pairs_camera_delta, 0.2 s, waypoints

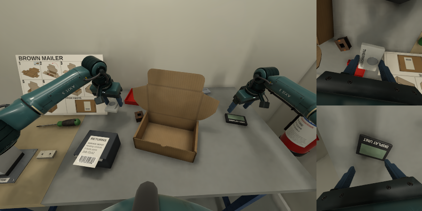R 402 13 675, -3 61 79, -95 21 -21, 86. L -206 -12 621, 4 56 83, -99 -10 12, 55. Base. Head -4 41. Camera 1354, 0 -76 -66

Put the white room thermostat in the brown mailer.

R: position x=-5 y=+9 z=-12 rotation rx=-2.1 ry=-12.3 rz=-12.4 | L: position x=+3 y=+14 z=-42 rotation rx=-0.2 ry=+1.0 rz=+0.8 grip=-4
